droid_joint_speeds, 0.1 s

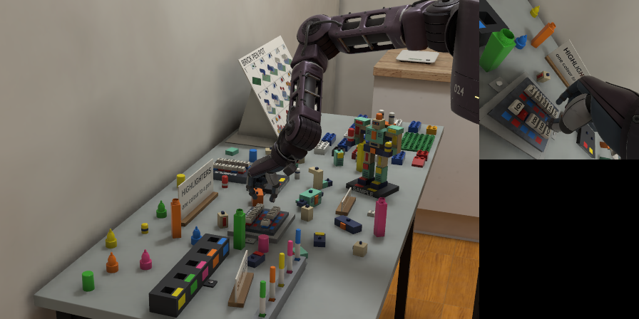R joints 75 58 -122 111 28 -78 115, 408 -330 853, -14 -17 -97, 77 -64 0, 17, tips 13 19 104, 13 61 106, 5 36 62, -8 33 56, -18 33 50. Torso joints 751. Base. Camera 966 1126 1519, -30 -89 -35, -95 32 1

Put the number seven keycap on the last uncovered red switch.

[0.00, 0.00, 0.00, -0.01, 0.00, 0.01, 0.00, 0.79, 0.000, 0.000, 0.000, 0.000, 0.000, 0.000, 0.000, 0.000, 0.000, 0.000, 0.000, 0.000, 0.000, 0.000, 0.000, 0.000, 0.037, 0.248, -0.44]
